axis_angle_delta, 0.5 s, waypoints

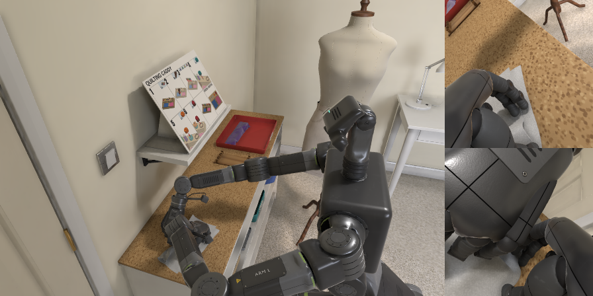R 597 77 16, 5 1 -100, -2 100 1, 35, tips 14 19 125, 24 73 126, 6 65 126, -10 40 66, -21 39 60. L 492 71 15, 0 -1 -100, 9 100 -1, 43, tips 15 -11 124, 24 -69 126, 7 -67 125, -10 -40 66, -21 -39 59. Base. Camera 132 749 961, 30 -78 -55, -94 -34 -3

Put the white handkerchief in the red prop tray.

right position: 0.0 -0.2 -0.4; rotation: -0.85 0.53 -0.04 0.4; gripper: 1.5; thumb: 0.0 1.1 0.0; index: -0.1 -0.6 -0.1; middle: 0.0 -1.1 0.0; ring: 0.0 0.0 0.0; little: 0.0 0.0 0.0
left position: 0.0 0.2 -0.4; rotation: 0.89 -0.41 0.20 0.4; gripper: 3.2; thumb: -0.1 -0.1 0.0; index: -0.1 1.1 -0.1; middle: 0.0 1.0 0.0; ring: 0.0 0.0 -0.1; little: -0.1 0.0 0.0
base: 0.0 0.1 0.1
